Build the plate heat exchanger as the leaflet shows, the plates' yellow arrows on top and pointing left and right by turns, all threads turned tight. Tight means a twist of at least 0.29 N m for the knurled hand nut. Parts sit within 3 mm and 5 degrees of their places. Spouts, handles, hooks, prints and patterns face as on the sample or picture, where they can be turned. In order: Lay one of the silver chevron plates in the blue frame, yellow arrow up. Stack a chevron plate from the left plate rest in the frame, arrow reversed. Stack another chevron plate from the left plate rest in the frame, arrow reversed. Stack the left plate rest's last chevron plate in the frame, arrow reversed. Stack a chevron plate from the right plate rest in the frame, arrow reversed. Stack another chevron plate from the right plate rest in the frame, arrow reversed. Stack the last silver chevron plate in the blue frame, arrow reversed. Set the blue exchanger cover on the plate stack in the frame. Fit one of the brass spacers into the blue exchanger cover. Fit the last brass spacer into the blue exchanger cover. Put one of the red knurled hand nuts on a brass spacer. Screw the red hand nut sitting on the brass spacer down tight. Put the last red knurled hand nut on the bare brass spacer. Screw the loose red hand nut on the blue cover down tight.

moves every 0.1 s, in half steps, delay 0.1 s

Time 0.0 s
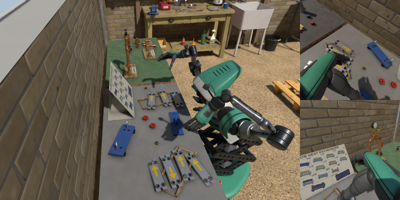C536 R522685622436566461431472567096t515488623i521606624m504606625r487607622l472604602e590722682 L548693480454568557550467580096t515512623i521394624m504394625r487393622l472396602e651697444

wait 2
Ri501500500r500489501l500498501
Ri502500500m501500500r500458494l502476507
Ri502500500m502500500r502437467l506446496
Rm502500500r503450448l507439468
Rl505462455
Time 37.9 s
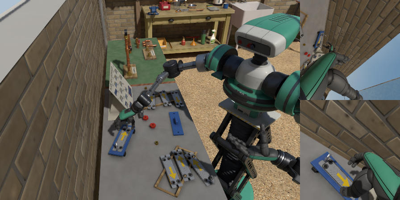C536 R461724495494600501400494492066t515507624i524587625m507587626r490540566l479539560e531668571 L583646400454423545584446492096t515512623i521394624m504394625r487393622l472396602e688704424

R563498470497436497500
R563500470499436496500
R561500471499436496500
R561500471499436496500
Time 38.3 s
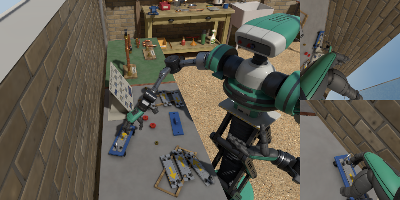C536 R473724490496600498411496454066t515507624i524587625m507587626r490540566l479539560e533664579 L583646400454423545583446492096t515512623i521394624m504394625r487393622l472396602e688704425

R561500471499438496500
R560500469500438497500
R560502469500436497500
R560500469500436497500
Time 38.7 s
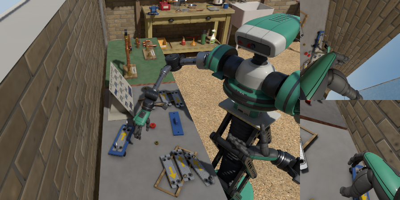C536 R487724483500600497445498417066t515507624i524587625m507587626r490540566l479539560e534662581 L583646400454423545583446492096t515512623i521394624m504394625r487393622l472396602e688704424

R560500469502436496500
R562500468502436496500
R562500468502436496500
R562500468500438497500e487512464
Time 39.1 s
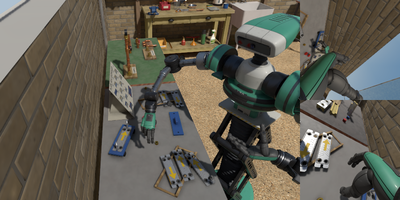C536 R500724477503600499488499401066t515507624i524587625m507587626r490540566l479539560e533664578 L583646400454423545583446492096t515512623i521394624m504394625r487393622l472396602e688704424

R563498470502438499500
R561498471502436499500
R560500469503436497500
R562500468503436497500
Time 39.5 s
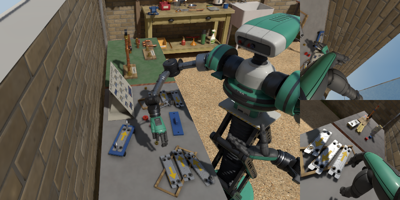C536 R512724471504600501527500404066t515507624i524587625m507587626r490540566l479539560e530667569 L583646400454423545583446492096t515512623i521394624m504394625r487393622l472396602e688704425

R562500468503436500500
R563500470503438500500
R563500470503438500500
R564498468503438500500
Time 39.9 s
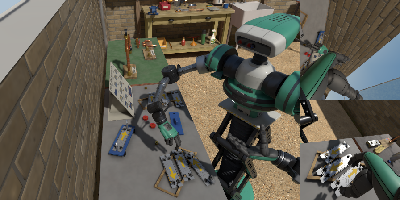C536 R524724465504600504567500426066t515507624i524587625m507587626r490540566l479539560e528671556 L583646400454423545583446492096t515512623i521394624m504394625r487393622l472396602e688704425

R563498470503436500500
R563500470503436500500e500500420
R563500470503438500500
R563498470503438500500
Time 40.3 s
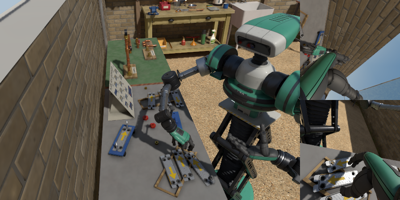C536 R538724459501600507593501464066t515507624i524587625m507587626r490540566l479539560e527673540 L583646400454423545583446492096t515512623i521394624m504394625r487393622l472396602e688704425

R563498470503438500500
R563500470501438502500
R561504471501442502500
R552510476501450502500
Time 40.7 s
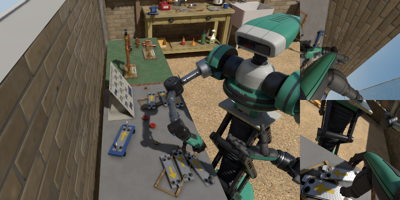C536 R552724452497600508599502514066t515507624i524587625m507587626r490540566l479539560e531673523 L583646400454423545584446492096t515512623i521394624m504394625r487393622l472396602e688704424

R540520483501460502500
R527534489501474502500
R513546494500486500500e515508483
R504556499
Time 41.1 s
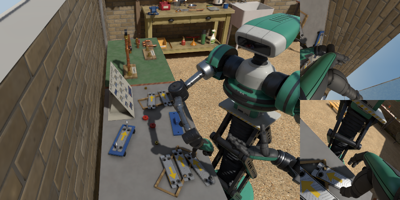C536 R561728448494600507591503542066t515507624i524587625m507587626r490540566l479539560e536674512 L583646400454423545584446492096t515512623i521394624m504394625r487393622l472396602e688704424

R501558502
R501556502
R501550502
R500538500
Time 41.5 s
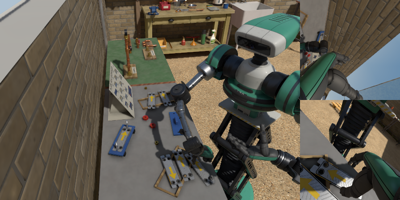C536 R562738447494600507590502544066t515507624i524587625m507587626r490540566l479539560e539677510 L583646400454423545583445492096t515512623i521394624m504394625r487393622l472396602e688704425

R500526500
R500514500
hold
hold
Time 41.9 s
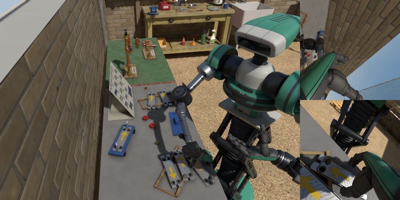C536 R562746448494600507590502544066t515507624i524587625m507587626r490540566l479539560e540680510 L583646400454423545583446492096t515512623i521394624m504394625r487393622l472396602e688704424

hold
R500502500
R500506500
R502512499
R502516499
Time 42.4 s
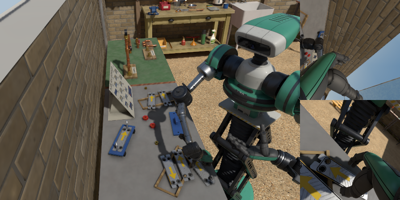C536 R562747447494600507590503544066t515507624i524587625m507587626r490540566l479539560e541680510 L583646400454423545583446492096t515512623i521394624m504394625r487393622l472396602e688704424

R501520502
R501520502
R500518500
R500516500
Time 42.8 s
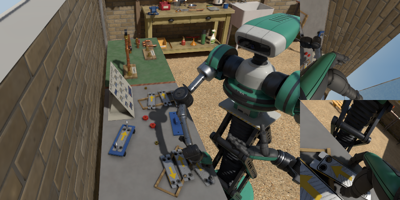C536 R562751448494600507590502544066t515507624i524587625m507587626r490540566l479539560e542681509 L583646400454423545583446492096t515512623i521394624m504394625r487393622l472396602e688704424

R498512501
R498508501
hold
hold
